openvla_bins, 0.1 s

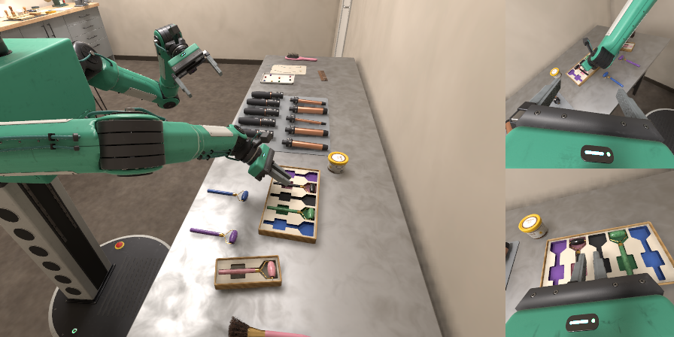R 104 33 848, 80 56 22, -22 62 -76, 15. L -157 -276 875, 60 78 -18, -80 60 -7, 110. Camera 630, -2 -78 -63

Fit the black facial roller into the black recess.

130 127 135 128 128 128 34 128 128 128 128 128 128 255
